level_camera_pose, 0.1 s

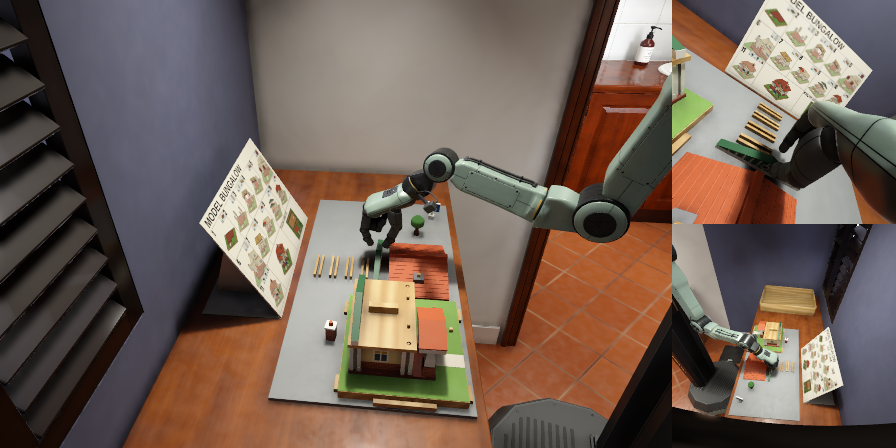R 101 728 977, -5 100 1, -98 -5 21, 9, tips 19 36 149, 21 76 150, 8 52 90, -13 48 80. Base. Camera 809, -1 57 82, 100 1 0
R525682494495600501402495521009t500500500i500500500m500500500r500500500 B500500500

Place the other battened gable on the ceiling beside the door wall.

R525686494494600501403494521009t500501500m500501500
